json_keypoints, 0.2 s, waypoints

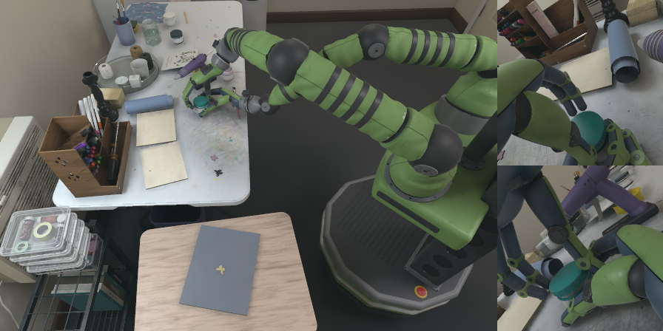R 773 374 756, 45 83 -33, 89 -45 10, 45, tips 15 20 149, 23 80 146, 6 82 146. L 781 363 784, 5 17 -98, -24 -96 -17, 72, tips 15 3 145, 23 -84 144, 6 -84 144. Camera 44 892 1569, 42 -44 -80, -73 -68 -1
{"right": {"points": [718.2, 274.4, 795.6, 743.6, 388.4, 752.9, 801.8, 359.1, 759.5], "thumb": [15.4, 20.5, 148.6], "index": [22.8, 79.7, 145.7], "middle": [6.0, 82.2, 146.3]}, "left": {"points": [775.0, 342.9, 902.0, 769.9, 319.0, 775.9, 791.7, 406.7, 791.7], "thumb": [15.2, 2.6, 144.8], "index": [23.2, -84.0, 143.8], "middle": [5.7, -84.1, 143.5]}}

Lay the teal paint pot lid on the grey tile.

{"right": {"points": [718.3, 274.7, 794.2, 750.0, 385.5, 752.3, 795.1, 362.8, 757.2], "thumb": [19.4, 68.5, 140.3], "index": [18.9, 37.8, 130.6], "middle": [6.1, 56.5, 139.0]}, "left": {"points": [773.4, 336.1, 898.3, 768.6, 319.0, 771.1, 791.7, 405.4, 791.7], "thumb": [15.4, 3.0, 145.0], "index": [23.2, -84.2, 143.8], "middle": [5.6, -83.8, 143.6]}}
